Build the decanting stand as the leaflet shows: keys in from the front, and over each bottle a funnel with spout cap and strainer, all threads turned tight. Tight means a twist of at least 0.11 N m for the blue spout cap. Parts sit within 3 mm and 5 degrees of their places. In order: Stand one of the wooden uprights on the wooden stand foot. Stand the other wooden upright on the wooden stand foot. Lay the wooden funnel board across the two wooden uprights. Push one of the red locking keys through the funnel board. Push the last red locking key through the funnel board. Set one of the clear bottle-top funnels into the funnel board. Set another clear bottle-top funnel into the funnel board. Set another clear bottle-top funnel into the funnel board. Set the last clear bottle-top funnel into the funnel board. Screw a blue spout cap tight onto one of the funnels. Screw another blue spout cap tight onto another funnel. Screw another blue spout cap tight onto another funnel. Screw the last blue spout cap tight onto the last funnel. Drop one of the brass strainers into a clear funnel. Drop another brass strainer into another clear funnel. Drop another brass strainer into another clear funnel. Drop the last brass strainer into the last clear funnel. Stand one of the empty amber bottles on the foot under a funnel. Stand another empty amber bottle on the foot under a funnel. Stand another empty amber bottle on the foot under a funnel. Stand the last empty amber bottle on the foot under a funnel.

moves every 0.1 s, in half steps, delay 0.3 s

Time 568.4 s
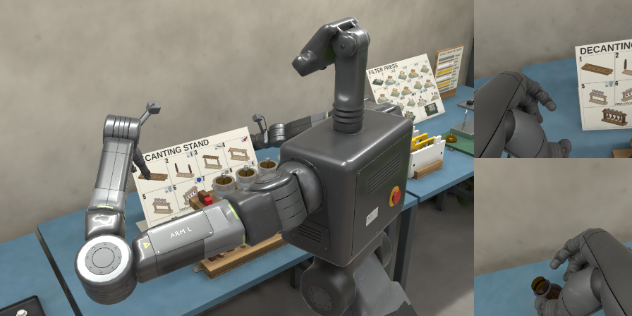C527 R478696647418550472467500595025t515519624i515575625m507543574r490540566l478539560e590644606 L433639512528590532575500433026t515482624i515425626m506457574r490459566l478461559e440630409

hold
hold
Rt500505500i500496500
hold
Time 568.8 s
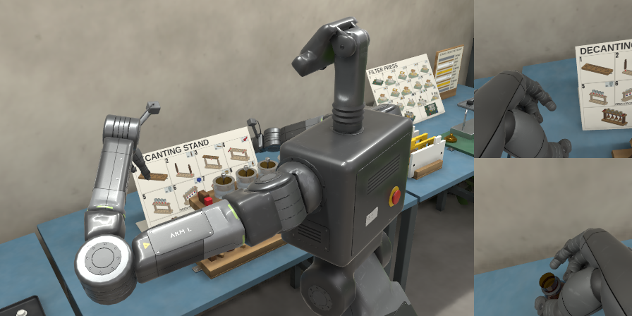C527 R474699645418550472468500595025t515519624i515575625m507543574r490540566l478539560e587647605 L433639512528590532575500433026t515482624i515425626m506457574r490459566l478461559e440630409

Rt500505500i500496500
Rt500504500i500496500
Rt500504500i500496500
Rt500504500i500496500
Rt500504500i500496500
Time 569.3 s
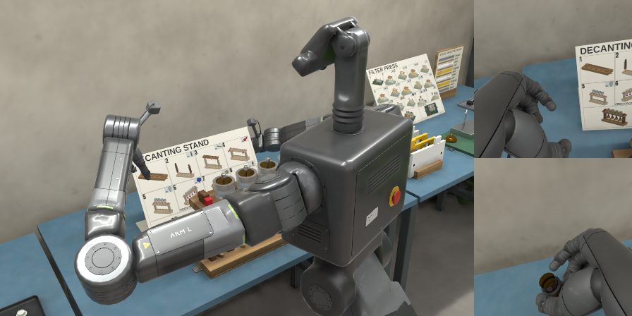C527 R474699645418550472468500595019t516523624i515571625m507543574r490540566l478539560e587647605 L433639512528590532575500433026t515482624i515425626m506457574r490459566l478461559e440630409

Rt500504500i500496500
Rt499504500i500496500
Rt499501500i500496500
Rt500504499i500496499r500500499
